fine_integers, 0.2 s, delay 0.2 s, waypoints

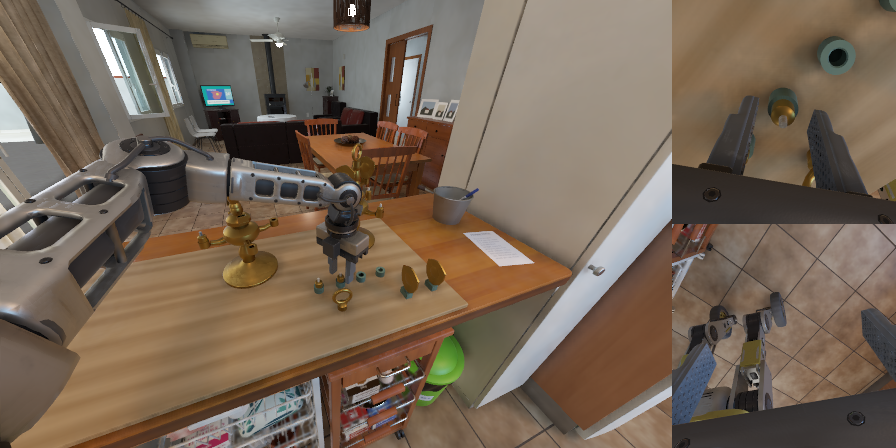R 340 -300 217, 0 0 -100, 0 -100 0, 110. L 501 159 51, 0 0 -100, -34 -94 0, 38. Base. Head 20 31. Camera 124 31 429, 80 30 -52, 35 -94 0
33994,-30039,21723,-31406,8,2,11000,50126,15872,5086,30903,-5464,-7,3837,0,0,0,3571,5463

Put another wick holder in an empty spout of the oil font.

33918,-30147,21741,-31407,6,0,11000,50091,15966,4286,30900,-5469,-2,3837,-1,4,3,3566,5462
